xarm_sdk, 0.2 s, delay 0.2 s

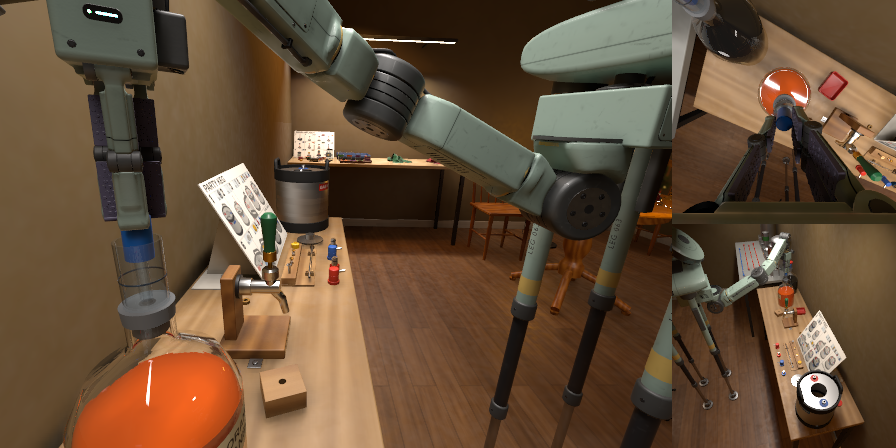R 833 150 340, 2 1 -100, 25 -97 0, 20. Base. Camera 737 430 403, -24 -93 -29, -97 24 3
arm.set_servo_cartesian([832.5, 149.6, 339.7, -179.9, -1.4, 14.6])
arm.set_gripper_position(141)
base.move(0.0, 0.0, 0.0)

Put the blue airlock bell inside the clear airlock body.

arm.set_servo_cartesian([833.9, 149.3, 327.1, -179.9, 0.1, 14.7])
arm.set_gripper_position(84)
